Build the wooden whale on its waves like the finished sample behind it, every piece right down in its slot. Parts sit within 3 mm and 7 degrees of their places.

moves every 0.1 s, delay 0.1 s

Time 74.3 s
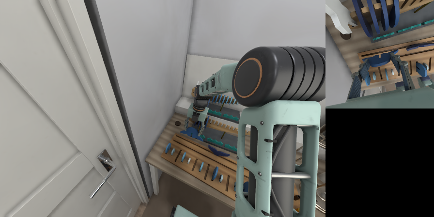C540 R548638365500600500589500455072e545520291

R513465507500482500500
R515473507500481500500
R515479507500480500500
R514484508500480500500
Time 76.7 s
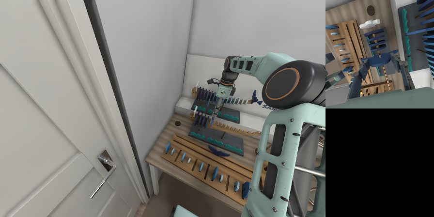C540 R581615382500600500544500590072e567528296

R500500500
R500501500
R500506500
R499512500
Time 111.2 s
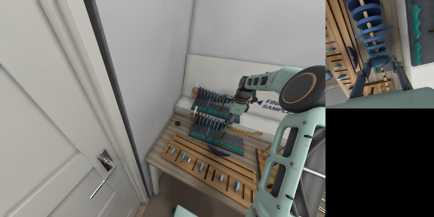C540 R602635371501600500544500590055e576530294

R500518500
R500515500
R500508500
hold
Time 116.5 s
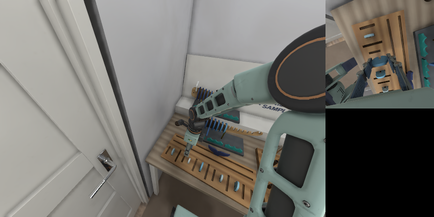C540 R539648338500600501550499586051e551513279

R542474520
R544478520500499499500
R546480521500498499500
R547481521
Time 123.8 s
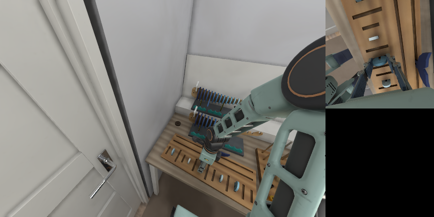C540 R555663321500600500551500586046e557515281

R519467515
R528466522500499500500
R533469527
R537472530500498500500
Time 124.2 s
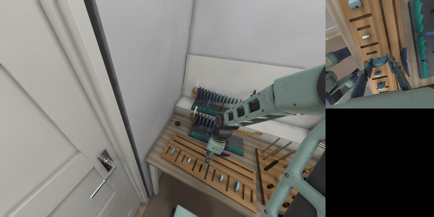C540 R564649328500600500550500587046e558511272

R538474531
R539475531500499499500
R538476531500499499500
R539477532500498499500
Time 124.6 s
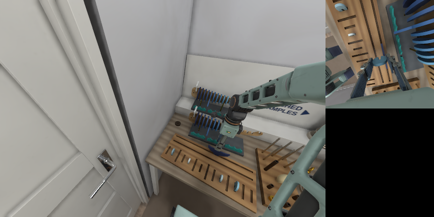C540 R581637341500600499548501588046e564512273

R540478532
R540480532500499499500
R540481532501498500500
R539484532501498500500
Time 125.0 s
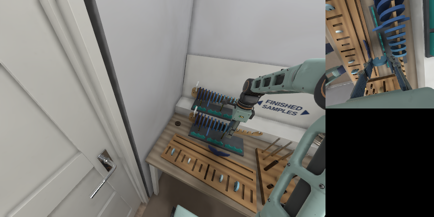C540 R598628355500600499546501589046e571518280

R537487530
R526496522500499499500
R515504513
R506505506
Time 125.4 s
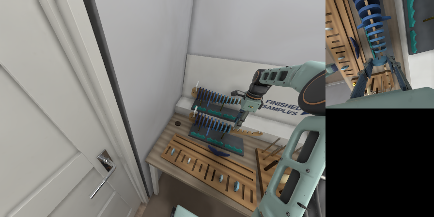C540 R611624366500600498544501590046e579527288

hold
R500500500
hold
R500501500
R500505499501500500500
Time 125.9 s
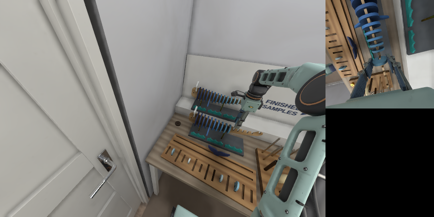C540 R612625367501600499544501590046e580528289

R499510499
R499513499501500501500
R500515500
R501516500
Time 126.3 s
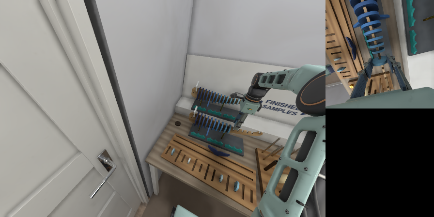C540 R612629366500600500544500590046e580528289

R500516500
R500516500
R500516500
R500515500
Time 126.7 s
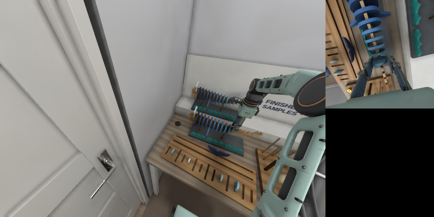C540 R612636366500600500544500590046e582531291

R500512500
R500506500
R500502500
hold
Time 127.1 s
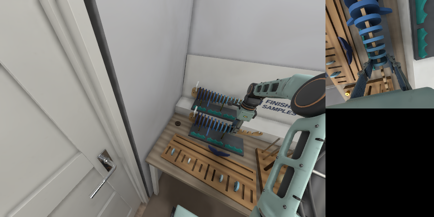C540 R612641366500600500544500590046e582532292

hold
R500501500500500500512
hold
hold
R500500500
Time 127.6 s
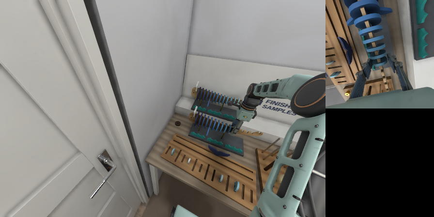C540 R612641366500600500544500590058e582532292

R500495500
R500487500
R499476498
R498465494
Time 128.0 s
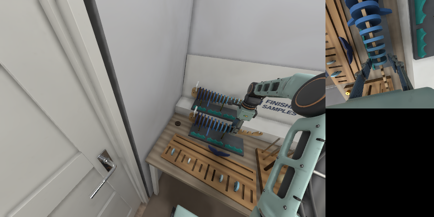C540 R612639366500600500544500590058e582531292

R495467482
R491480466500501500500
R488496454500502500500
R486508449
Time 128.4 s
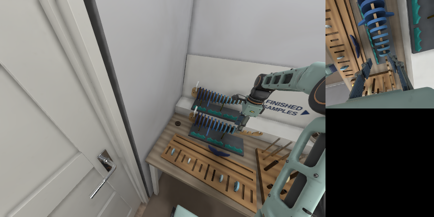C540 R610626358500600501545499589058e578522283

R486516448499502500500
R486520448
R486522449499502501500
R487523451499502501500
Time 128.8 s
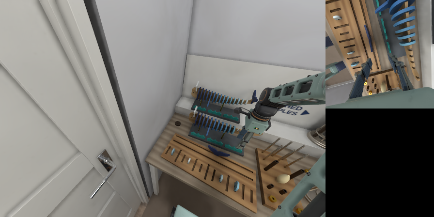C540 R604632336501600501547499588058e571513269

R487524451
R486525451499502500500
R487525453
R487526453499502500500
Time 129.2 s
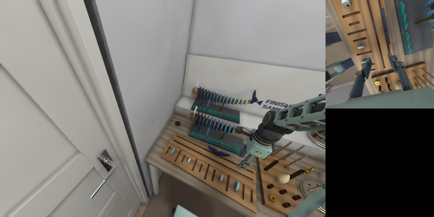C540 R599642315500600501550499587058e567509261

R490523462
R493518475
R496511487
R499505495
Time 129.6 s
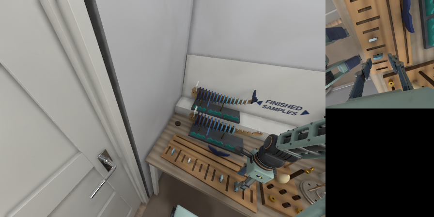C540 R594652299500600501551499586058e567508259

R500501499
hold
hold
R500505500
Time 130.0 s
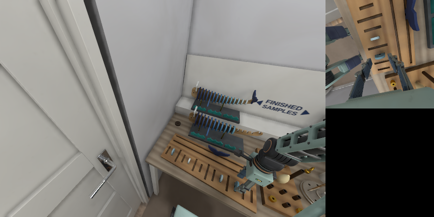C540 R594654297500600500551500586058e567509259

R500511500
R501519500
R501525500
R501523500
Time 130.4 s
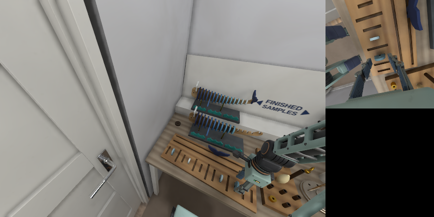C540 R594658297500600500551500586058e571511263

R501516500500500500478
R500508500
R500503500
R500501500
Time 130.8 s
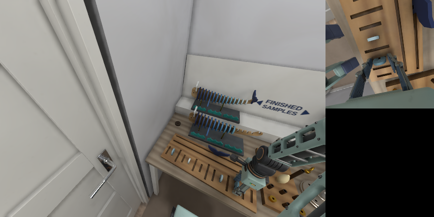C540 R594666297500600500551500586051e576514268

hold
R500499500
R500497500500500500491
R500491500
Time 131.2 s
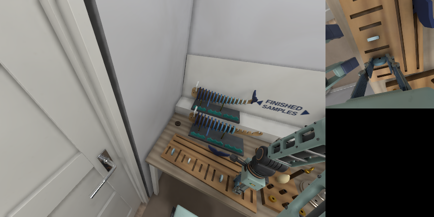C540 R594666297500600500551500586042e576514268

R501483501
R503470507e479487482
R505460515
R508458525500499500500
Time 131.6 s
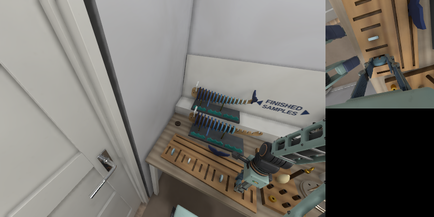C540 R595658299500600500551500586042e571511263

R512461533
R514467539499499501500
R515472543500498500500
R516476546500498500500
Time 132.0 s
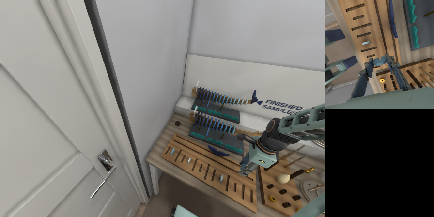C540 R599641312500600500550500587042e565508260

R516480548
R517484549501499500500
R518486549501498500500
R518487549501498499500
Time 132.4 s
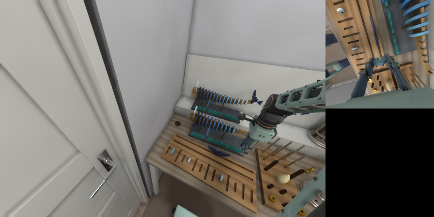C540 R606632332500600499548501588042e571512268

R517489550501498499500
R517490549
R517492546501498500500
R513495534
